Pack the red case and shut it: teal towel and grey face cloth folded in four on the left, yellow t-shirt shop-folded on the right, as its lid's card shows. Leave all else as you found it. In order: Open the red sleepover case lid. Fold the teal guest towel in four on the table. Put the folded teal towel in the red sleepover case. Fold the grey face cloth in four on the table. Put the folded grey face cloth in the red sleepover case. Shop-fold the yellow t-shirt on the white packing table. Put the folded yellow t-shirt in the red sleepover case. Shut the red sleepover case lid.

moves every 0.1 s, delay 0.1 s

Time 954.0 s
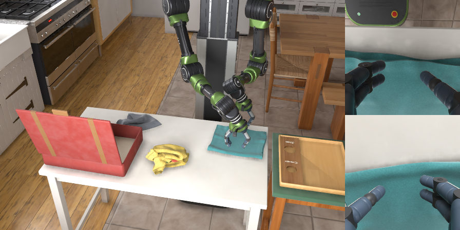C534 R577794618500600500404500529052t500465646i512534646m488534646e524734702 L591794665500600500596500471053t500536645i512466647m488466647e622747742

R499504500 L499504499
R499509499499501500500 L499509496
R499514498 L498515494500501500500
R498517498 L498517492
R498517499500501501500 L498518492
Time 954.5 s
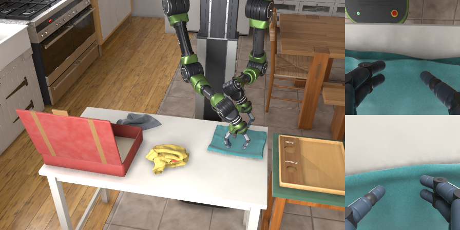C534 R577797618500600500404500529052t500465646i512534646m488534646e524734701 L591797664500600500596500471053t500536645i512466647m488466647e621747741

R498516499 L498516493
R499511500 L499511495
R499506500 L499506498
hold
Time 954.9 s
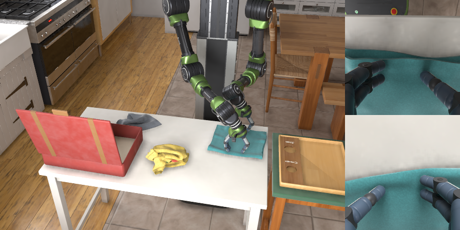C534 R577802617499600500405499530052t500465646i512534646m488534646e524733700 L591802662500600500596500471053t500536645i512466647m488466647e620747740

hold
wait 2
R500501501 L500501501
R500502501 L500502501
R500503501 L500503501
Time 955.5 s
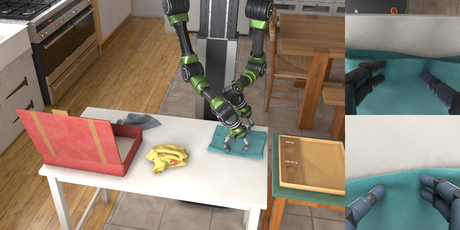C534 R577802617499600500405499530052t500465646i512534646m488534646e524733700 L591802661500600500596500471053t500536645i512466647m488466647e620747740

R500503501 L499504501
hold
R499502501
R499502501
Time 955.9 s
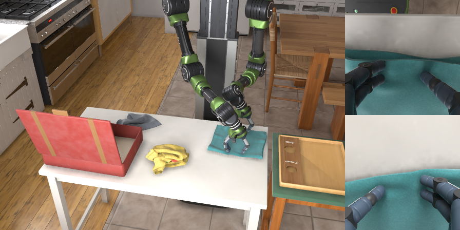C534 R577803617499600500405500530052t500465646i512534646m488534646e525733700 L591803662500600500596500471052t500536645i512466647m488466647e620747740

L500502500t500499501i500499500
R499503501
hold
Lt500499500
hold
Rm500500501
Ri500499501
Rt500504500i500496501m500496501 Lt500495500i500504501m500504500
Rt500505500i500495500m500495500 Li500505500m500505500
Rt500505500i500494500m500494500 Lt500495500
Rt500505500i500494500m500494500 L500503501t500494500i500505500m500505500
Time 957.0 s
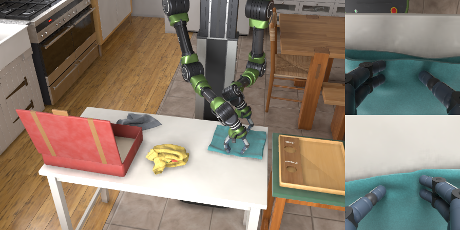C534 R577803617499600500405500530048t500467646i512532647m488533647e525733700 L591803661500600500596500471048t500533646i512468647m488467647e620747740

Rt500505500i500495500m500494500 Lt500494500i500505500m500505500
Rt500505500i500494500m500494500 L500502501t500494500i500505500m500505500
Rt500505500i500494500m500494500 Lt500494500i500505500m500505500
Rt500505500i500494500m500494500 Lt500494500i500505500m500505500
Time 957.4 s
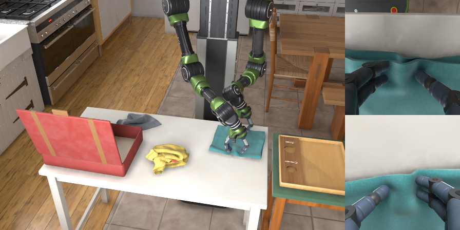C534 R577803617499600500405500530038t500472646i512527647m488527647e525733700 L591803661500600500596500471039t500528646i512472646m488471647e620747740

Rt500506500i500494500m500494500 Lt500494500i500505500m500505500
Rt500506500i500494500m500494500 L500503501t500494499i500505500m500505500
R499504502t500506500i500494500m500494500 Lt500494499i500505500m500505500
Rt500506500i500494500m500494500 Lt500494500i500505500m500505500
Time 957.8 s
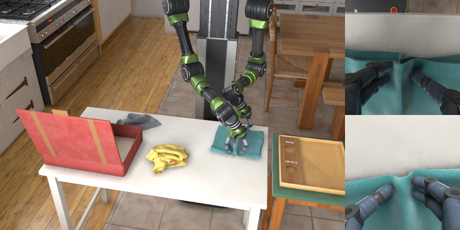C534 R577803617500600499405500530027t500477646i512521647m488521647e525733700 L591803661500600500596500471028t500522646i512477646m488476647e620747740

Rt500506500i500494500m500494500 L500502501i500505500m500505500
R499503502t500506500i500494500m500494500 Lt500495500m500505500
Rt500506500i500494500m500494500 Lt500494500i500505500m500505500
Rt500506500i500494500m500494500 Lt500494500i500505500m500505500
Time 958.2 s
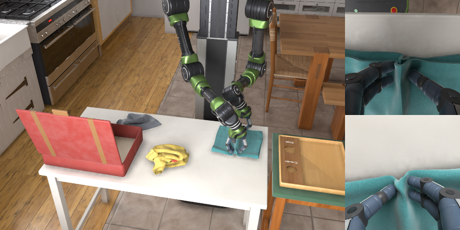C534 R577803617500600499405500530016t500483646i512515647m488515647e525733700 L591803661500600500596500471019t500517646i512481646m488480647e620747740

R499504502t500502499i500494499m500494499 Lt500494500i500505500m500505500
Ri500493499m500493499 Lt500500499i500505500m500506500
Ri500493499m500493499 Lt500500499i500506500m500506500
R500503501i500493499m500493499 Lm500507499
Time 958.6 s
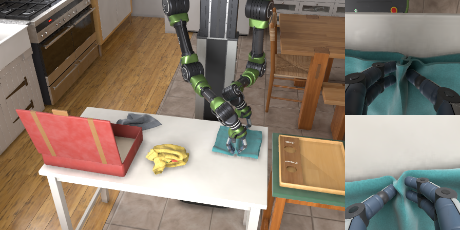C534 R577803617500600499405500530011t500483646i512511647m488511647e525733700 L591803661500600500596500471013t500514646i512484647m488484647e620747740

Rt500508497i500494497m500494497 Li500506499m500507499
Rt500520491i500486493m500486493 Li500507499m500507499
Rt500530484i500478488m500478488
R500503502t500531482i500476487m500477487 Li500503500m500502500
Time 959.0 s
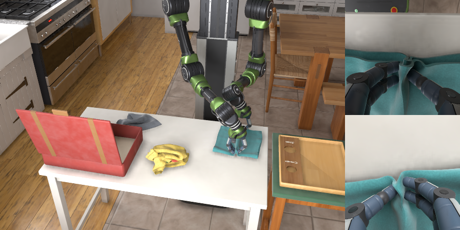C534 R577803617500600500405500530005t500486645i512508646m488508646e525733699 L590803661500600500596500471010t500515646i512488647m488488647e620747739

Rt500529483 L501502502t500487495i500509496m500510496
R499503502 Lt500476488i500518491m500519491
Rm500478489 Lt500469481i500524487m500525486
Lt500471482m500523487
R499503502 L500503502t500472483i500522489m500523488
R499504502
